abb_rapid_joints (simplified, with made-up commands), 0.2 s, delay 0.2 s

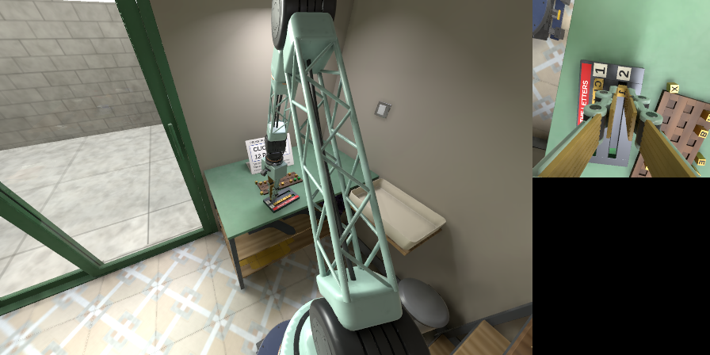R joints 17 44 116 0 20 65, 690 -200 61, 0 0 -100, 99 13 0, 13. Torso joints 144. Base. Camera 56 171 804, 68 -35 -64, -46 -89 0
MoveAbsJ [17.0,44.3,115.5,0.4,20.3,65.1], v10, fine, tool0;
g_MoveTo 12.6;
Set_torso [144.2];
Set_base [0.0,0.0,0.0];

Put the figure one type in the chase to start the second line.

MoveAbsJ [16.9,44.7,115.6,0.4,19.9,65.2], v30, fine, tool0;
g_MoveTo 0.0;
Set_base [-0.1,0.0,0.0];
